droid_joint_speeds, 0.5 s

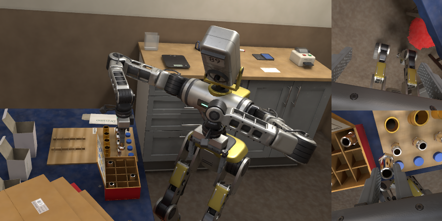R joints 117 70 -115 127 -82 85 -82, 343 -274 134, 0 -1 -100, -68 -73 1, 22. L joints 111 42 -85 110 -68 102 -109, 376 147 263, 0 0 -100, 0 -100 0, 110. Torso joints 364. Base. Camera 1248 521 995, -72 -47 -50, -59 80 11

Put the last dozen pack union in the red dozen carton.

[-0.16, -0.79, 0.11, -0.38, 0.13, -0.21, 0.36, 1.00, 0.00, 0.00, 0.00, 0.00, 0.00, 0.00, 0.00, 0.00, -0.001, 0.000, 0.000, 0.000]
